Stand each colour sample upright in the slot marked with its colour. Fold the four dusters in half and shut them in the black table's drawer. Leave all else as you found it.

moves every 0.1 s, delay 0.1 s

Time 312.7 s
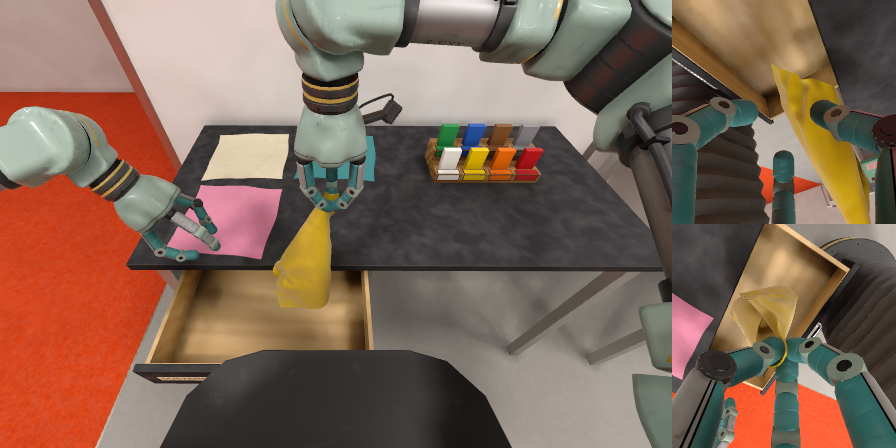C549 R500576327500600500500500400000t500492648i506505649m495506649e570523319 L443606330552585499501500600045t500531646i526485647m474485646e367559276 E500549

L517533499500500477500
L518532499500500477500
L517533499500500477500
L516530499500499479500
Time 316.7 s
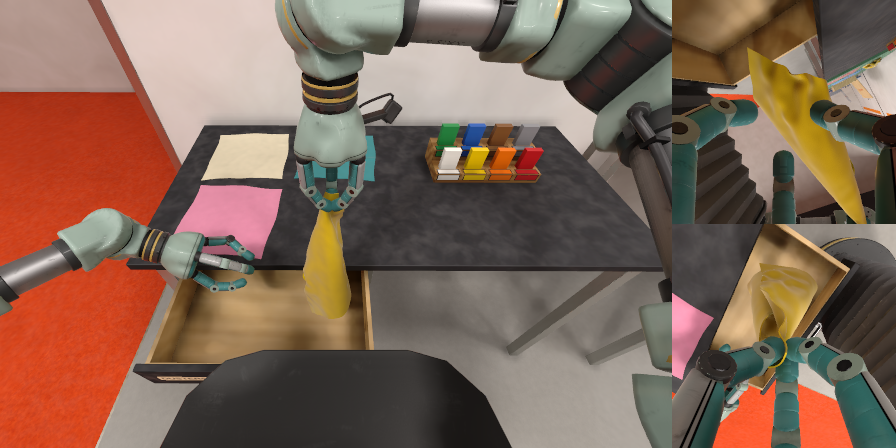C549 R500576327500600500500500400000t500492648i506505649m495506649e570522319 L455628330588547500501500600045t500531646i526485647m474485646e370583270 E500549

hold
hold
hold
hold
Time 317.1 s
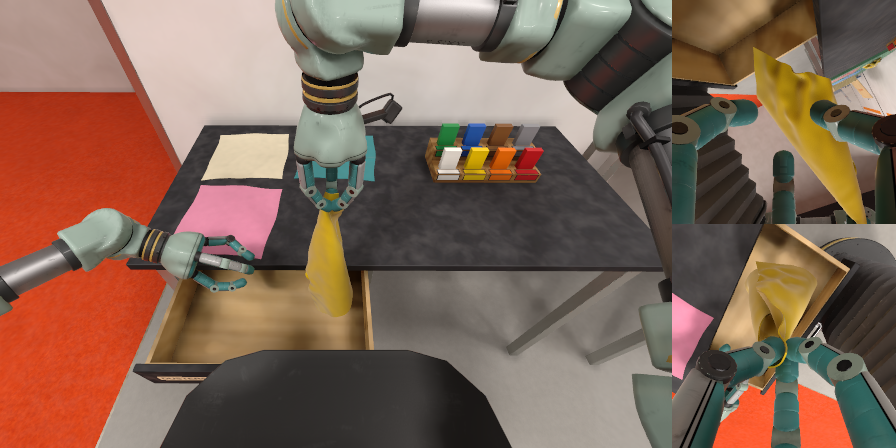C549 R500576327500600500500500400000t500492648i506505649m495506649e570522319 L455628330588547500501500600045t500531646i526485647m474485646e370583270 E500549

hold
hold
hold
hold
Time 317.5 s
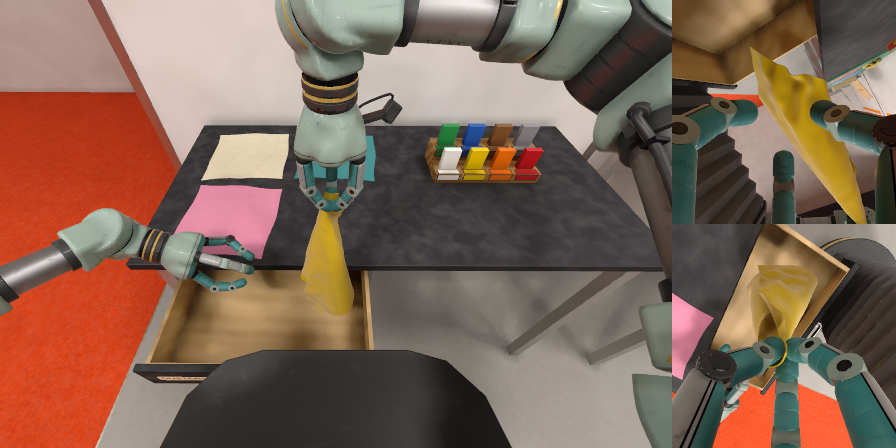C549 R500576327500600500500500400000t500492648i506505649m495506649e570522319 L455628330588547500501500600045t500531646i526485647m474485646e370583270 E500549

hold
hold
hold
hold
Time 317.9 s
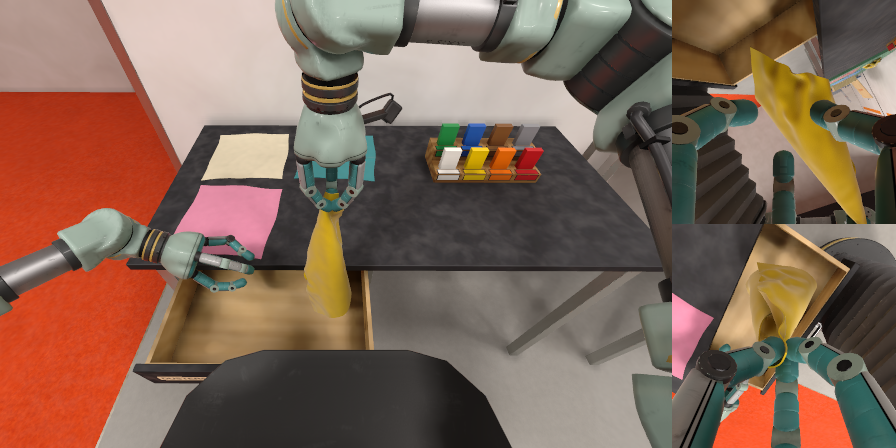C549 R500576327500600500500500400000t500492648i506505649m495506649e570522319 L455628330588547500501500600045t500531646i526485647m474485646e370583270 E500549

hold
hold
hold
hold
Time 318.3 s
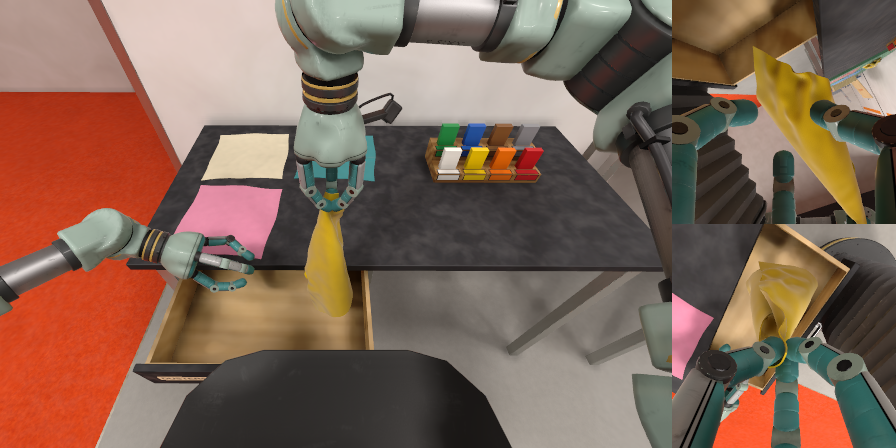C549 R500576327500600500500500400000t500492648i506505649m495506649e570522319 L455628330588547500501500600045t500531646i526485647m474485646e370583270 E500549

hold
hold
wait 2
R501499499500496500500
R502498499500492500500
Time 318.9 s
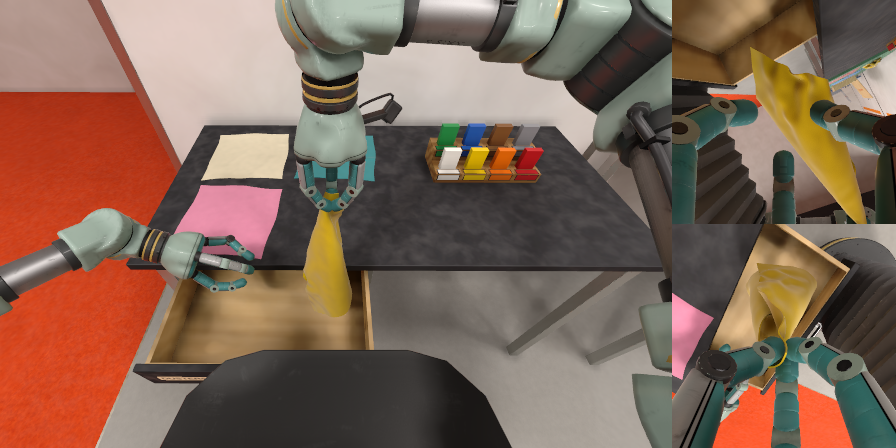C549 R500576327500600500500500400000t500492648i506505649m495506649e570522319 L455628330588547500501500600045t500531646i526485647m474485646e370583270 E500549

R502498499500486500500
R502498500500482500500
R502498500500479500500
R502498500500478500500
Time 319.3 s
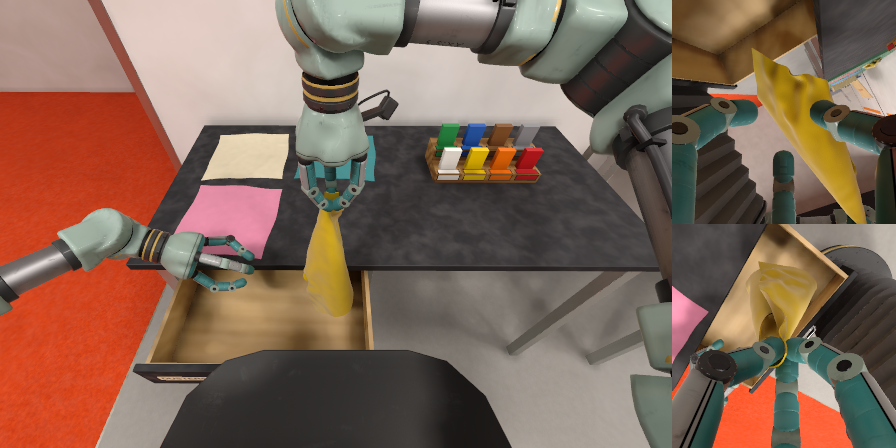C549 R500576328500600500512500401000t500492648i506505648m495506649e570524319 L455628330588547500501500600045t500531646i526485647m474485646e370583270 E500549

R502498499500477500500
R502499499500477500500
R502499499500477500500
R502498500500478500500
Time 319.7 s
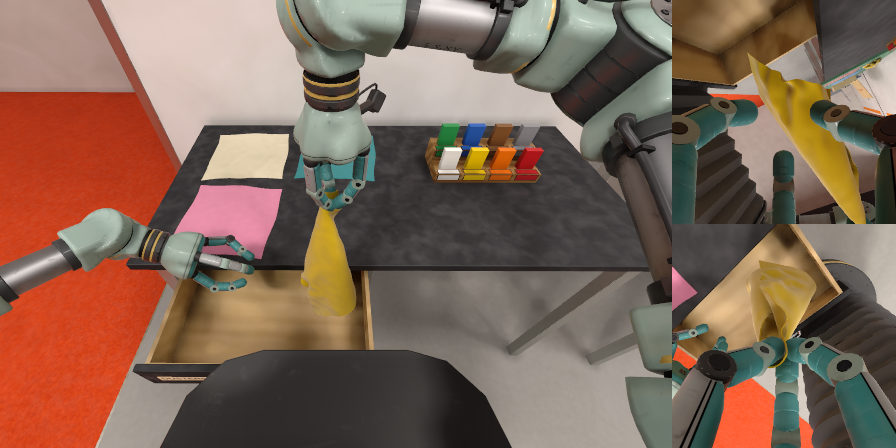C549 R500575328500600500536500407000t500492648i506505648m495506649e570527320 L455628330588547500501500600045t500531646i526485647m474485646e370583270 E500549

R502498500500477500500
R502498500500477501500
R502498500501477501500
R503498500501478500500
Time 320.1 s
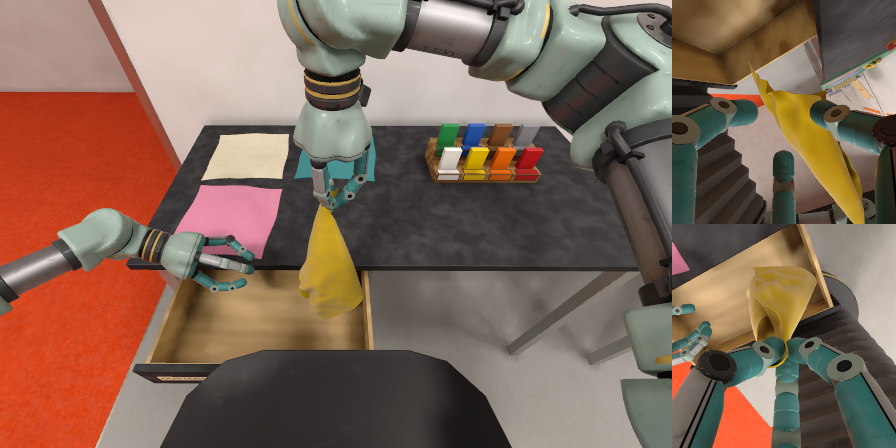C549 R501575328500600500559500419000t500492648i506505648m495506649e569530321 L455628330588547500501500600045t500531646i526485647m474485646e370583270 E500549

R503498500500478500500e496515504
R502498499500477500500
R502499499500477500500
R502499500500477500500e497508502
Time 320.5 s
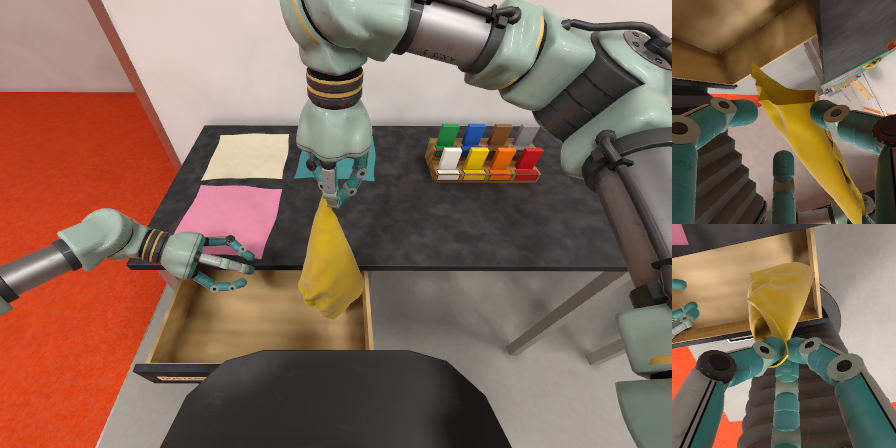C549 R501575329500600500577500437000t500492648i506505648m495506649e569534322 L455628330588547500501500600045t500531646i526485647m474485646e370583270 E500549

R502499500500477500500e499501500
R502498500500478500500
R502498500501478500500e501497499
R503498500500478500500
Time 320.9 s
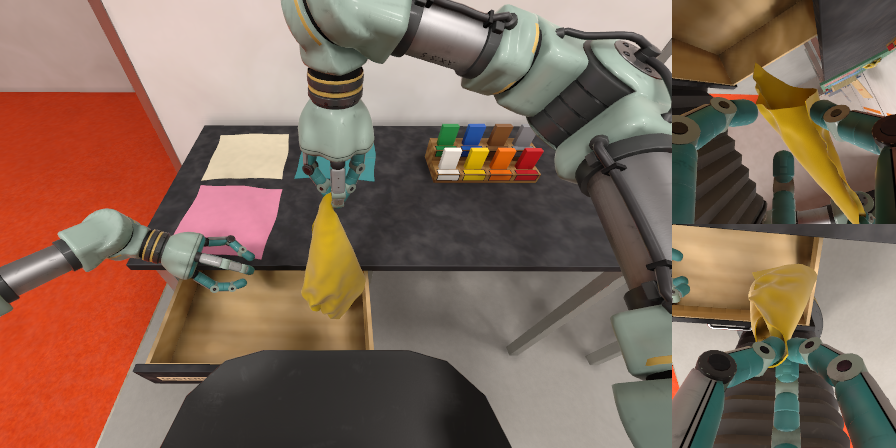C549 R501575329500600500591500459000t500492648i506505648m495506649e569535322 L455628330588547500501500600045t500531646i526485647m474485646e370583270 E500549

R502498500500477500500e501499500
R502498500500477500500
R502498500500477500500e501500500
R502498499500478500500
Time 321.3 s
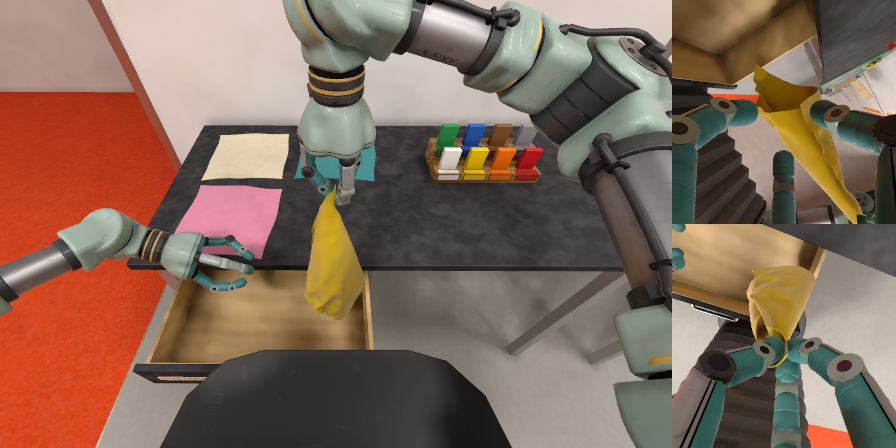C549 R502575329500600500599500483000t500492648i506505648m496506649e569535322 L455628330588547500501500600045t500531646i526485647m474485646e370583270 E500549

R502498499500480500500e500500500
R502498499500482500500
R502498499500486501500
R502499499500489501500
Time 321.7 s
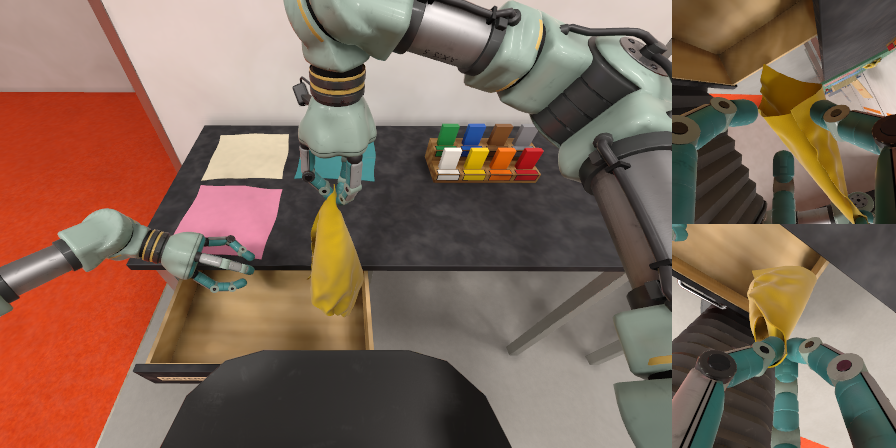C549 R502575330500600500600500507000t500492648i506505648m496505649e569535322 L455628330588547500501500600045t500531646i526485647m474485646e370583270 E500549

hold
hold
R501498499
R501498499
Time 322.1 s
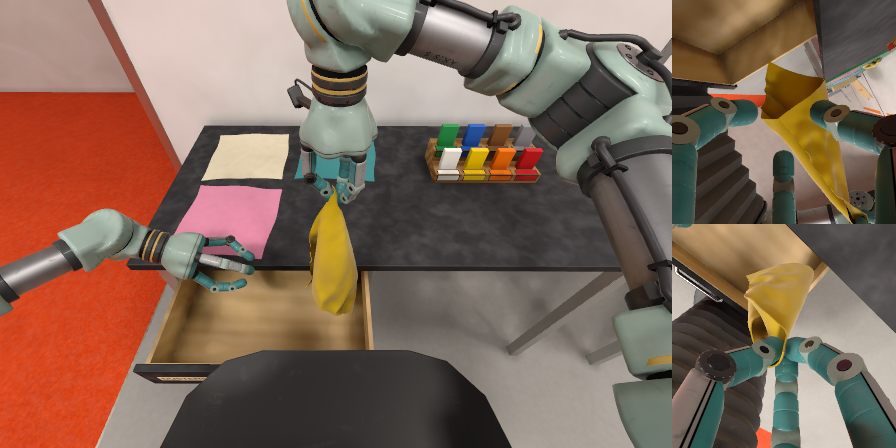C549 R502575330499600500599501517000t500492648i506504648m496505648e569536322 L455628330588547500501500600045t500531646i526485647m474485646e370583270 E500549

hold
hold
hold
hold
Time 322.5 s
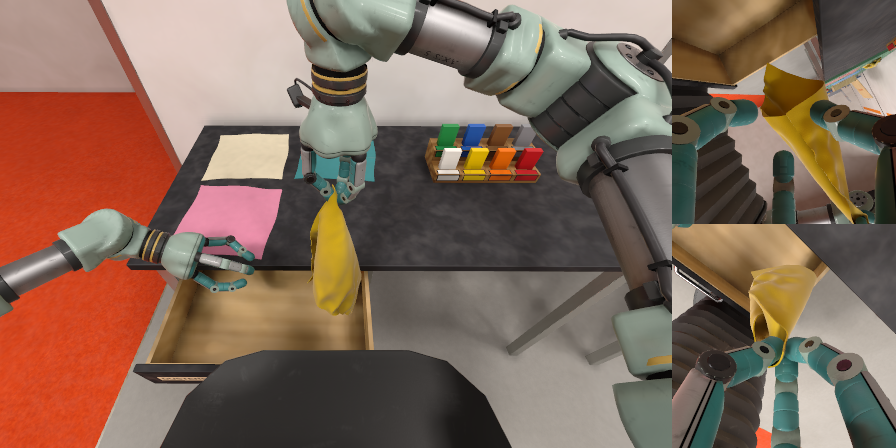C549 R502575330500600500599501517000t500492648i506504648m496505648e569536322 L455628330588547500501500600045t500531646i526485647m474485646e370583270 E500549

hold
hold
hold
hold
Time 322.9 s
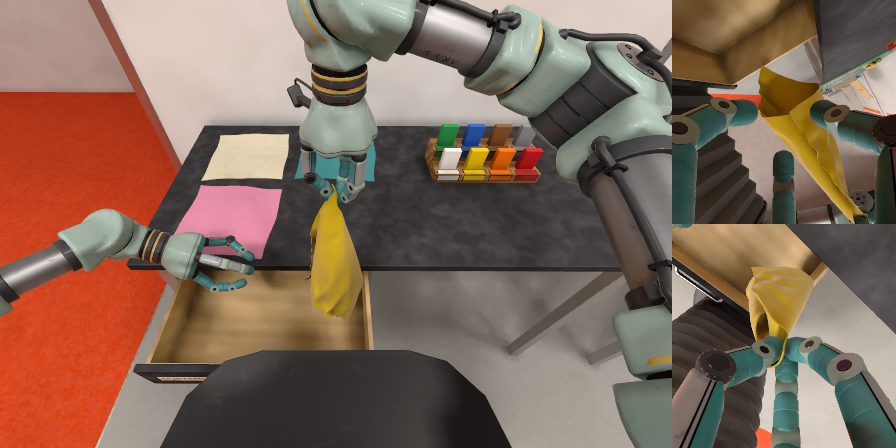C549 R502575330500600500599501517000t500492648i506504648m496505648e569536322 L455628330588547500501500600045t500531646i526485647m474485646e370583270 E500549

hold
hold
hold
hold
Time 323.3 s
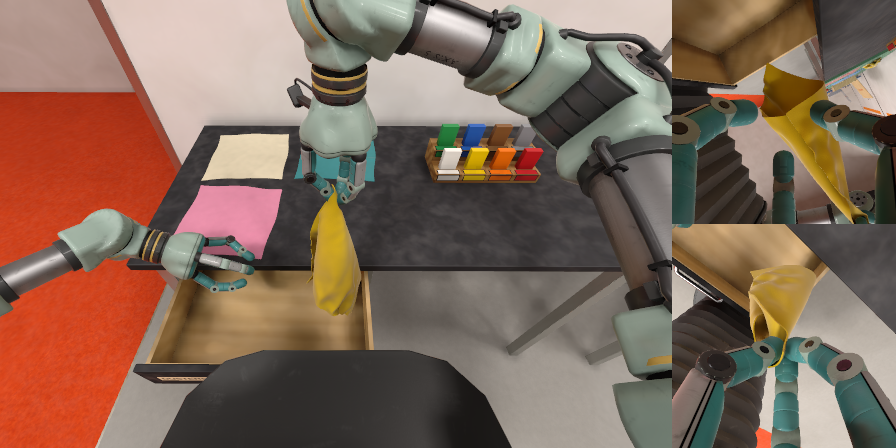C549 R502575330500600500599501516000t500492648i506504648m496505648e569536322 L455628330588547500501500600045t500531646i526485647m474485646e370583270 E500549

hold
hold
hold
hold
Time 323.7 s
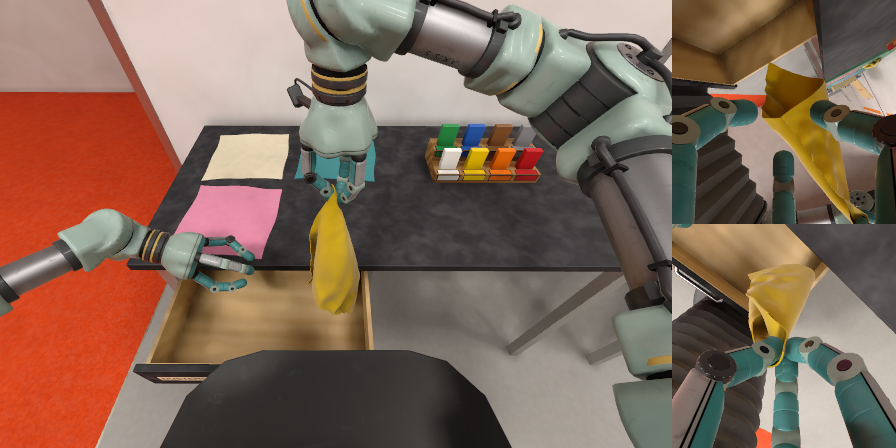C549 R502575330500600500599501516000t500492648i506504648m496505648e569536322 L455628330588547500501500600045t500531646i526485647m474485646e370583270 E500549

hold
hold
hold
hold
